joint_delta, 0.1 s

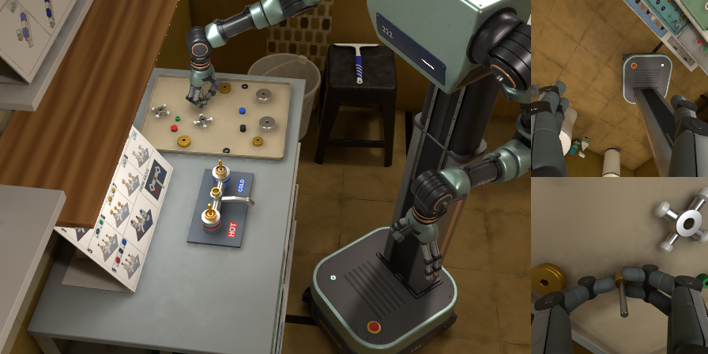R joints 3 42 56 46 -68 -40, 364 -592 866, 0 0 -100, 96 27 0, 7, tips 0 -13 129, 12 10 130, -12 12 131. L joints -32 6 130 7 -98 91, 243 248 967, -1 -2 -100, -7 -100 2, 126, tips 0 75 145, 12 -74 147, -12 -74 147. Torso joints 924. Base. Camera 996 778 2244, -34 -55 -76, -84 54 -1

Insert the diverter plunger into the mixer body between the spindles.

R473508589496460557497t500501499i500499500m500498499 L500501500501500501500 B500500500
